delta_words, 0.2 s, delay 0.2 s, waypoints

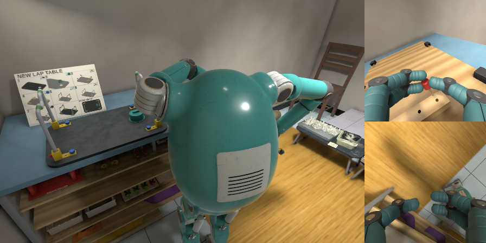R 491 863 861, 1 100 -1, -30 -1 -95, 18, tips 0 -18 130, 12 17 131, -12 17 131. L 188 528 1141, -28 29 92, 92 35 17, 5, tips 0 14 130, 12 -6 130, -12 -10 131. Base. Camera 1466, -1 54 84, 100 1 0

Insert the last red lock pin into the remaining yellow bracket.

R right 0 open 1t500500500i500499500m500500500 L left 53 up 85 away 6 tipnear 6 ccw 9 tipright 6 close 3t500498499i500500500m500503498 B500500500
